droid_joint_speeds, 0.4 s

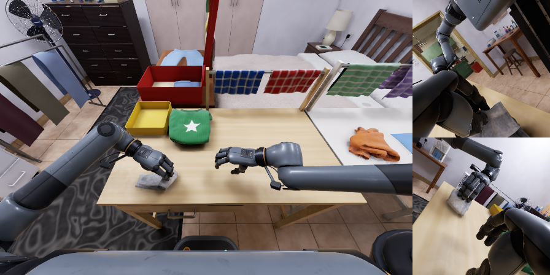R joints 62 89 -102 140 37 1 23, 391 -78 849, 10 35 -93, 30 88 36, 49, tips 17 14 124, 27 80 125, 6 80 125, -16 80 121. L joints 6 58 -14 121 119 -83 -75, 360 155 847, -15 -39 -91, 34 84 -42, 0, tips 16 -44 121, 24 -58 125, 6 -59 125, -13 -51 121. Torso joints 599. Base. Head 0 50. Camera 128 -1 1349, 64 0 -77, 0 -100 0

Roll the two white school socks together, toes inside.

[0.01, 0.00, -0.01, 0.00, 0.00, 0.01, 0.00, 0.48, 0.000, 0.000, 0.000, 0.000, 0.000, 0.000, 0.000, 0.000, 0.000, 0.000, 0.000, 0.000, -0.30, -0.09, 0.26, -0.24, 0.30, 0.02, -0.22, 1.00, 0.000, 0.000, 0.000, 0.000, 0.000, 0.000, 0.000, 0.000, 0.000, 0.000, 0.000, 0.000, 0.000, 0.000, 0.000, 0.000, 0.00, 0.00]
